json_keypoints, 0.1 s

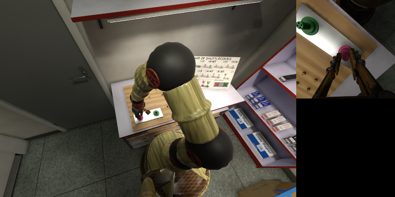R 387 103 71, 0 0 -100, -60 80 0, 26. Camera 40 169 901, 49 -19 -85, -35 -94 0
{"arm": {"points": [387.2, 103.6, 190.9, 400.7, 85.0, 70.9, 373.4, 121.7, 70.9]}}

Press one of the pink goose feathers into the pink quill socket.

{"arm": {"points": [388.4, 103.1, 200.5, 401.8, 84.3, 80.5, 374.6, 121.1, 80.5]}}
